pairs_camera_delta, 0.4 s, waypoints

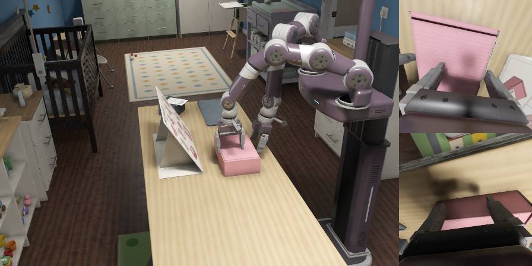R 260 50 1813, -22 85 48, 13 52 -85, 94. L 135 64 1745, 6 88 46, -99 12 -11, 94. Base. Camera 961, -4 -88 -47

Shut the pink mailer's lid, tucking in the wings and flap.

R: position x=+1 y=-3 z=-1 rotation rx=+0.3 ry=-0.3 rz=-0.1 | L: position x=-3 y=+4 z=+1 rotation rx=-0.1 ry=-0.4 rz=+0.8 grip=-1 | base forward=+0 left=+0 turn_left=+0.0
